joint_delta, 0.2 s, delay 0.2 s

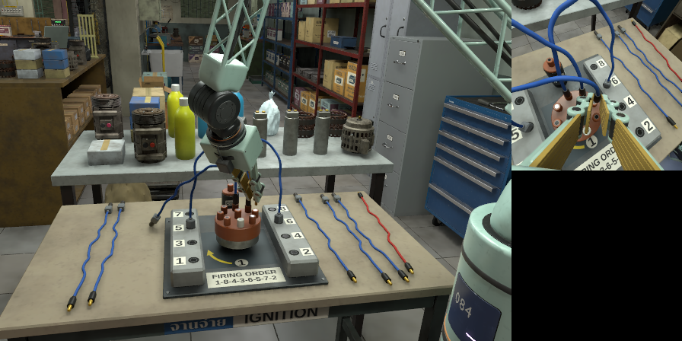R joints 28 43 120 -60 41 154, 492 -459 194, -35 -46 -82, -80 60 0, 14. Torso joints 238. Base. Camera 675 586 655, -17 -92 -35, -99 17 3

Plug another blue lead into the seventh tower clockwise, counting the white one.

R502507502482494518486 B500500500
